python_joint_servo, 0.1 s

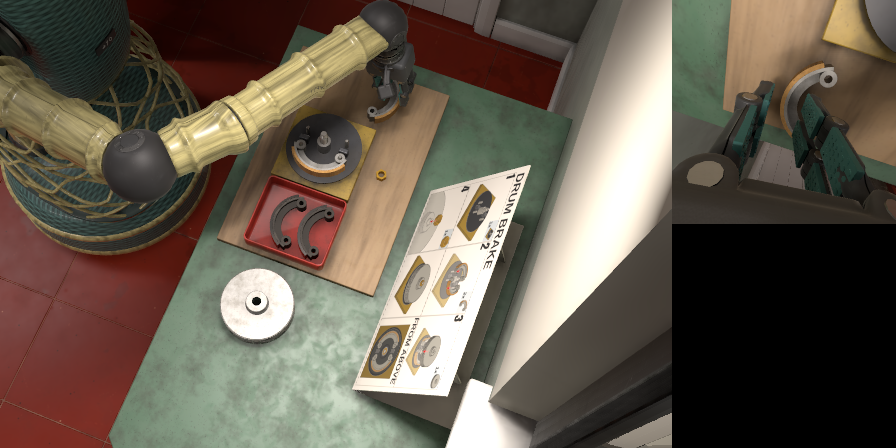R joints 114 8 76 85 -71 -75 -27, 758 202 93, 14 9 -99, -97 -17 -15, 31. Torso joints 438. Camera 1114 -612 1766, -17 29 -94, 85 53 1
arm.servo_j([1.990, 0.147, 1.324, 1.488, -1.247, -1.315, -0.466])
arm.gripper.move(0.031)
torso.move(0.438)

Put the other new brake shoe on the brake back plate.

arm.servo_j([1.959, 0.090, 1.312, 1.377, -1.160, -1.420, -0.537])
